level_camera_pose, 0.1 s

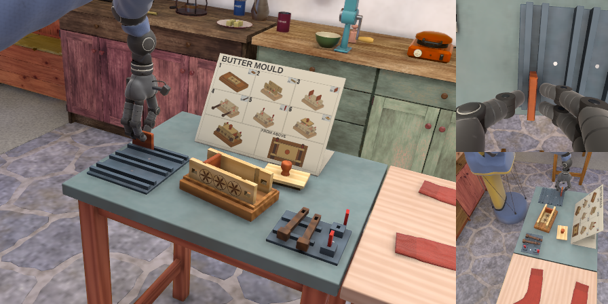R -208 587 1250, 0 100 -1, -44 -1 -90, 21, tips 0 -23 176, 15 21 178, -15 21 178. Base. Camera 652, 3 45 89, 100 -7 0
R448647563500600499456499410021t500500500i500500500m500500500 B500500500

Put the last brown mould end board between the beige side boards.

R448647562500600499456499410014t500504500i500496500m500496500
